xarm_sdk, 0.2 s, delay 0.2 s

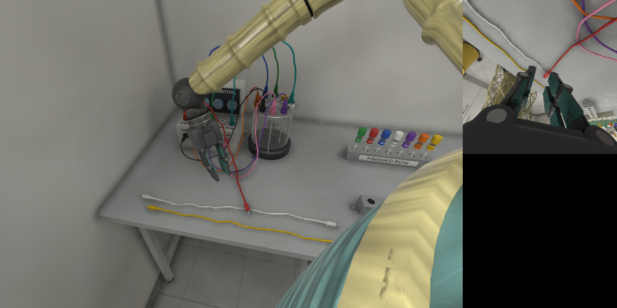R 600 43 127, -39 -22 -90, 23 -96 14, 26. Base. Camera 134 133 602, 73 -20 -66, -27 -96 -1
arm.set_servo_cartesian([599.6, 43.4, 126.6, 171.4, 25.0, 9.6])
arm.set_gripper_position(200)
base.move(0.0, 0.0, 0.0)

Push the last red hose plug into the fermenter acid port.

arm.set_servo_cartesian([607.6, -4.2, 84.9, 179.8, 38.5, 16.2])
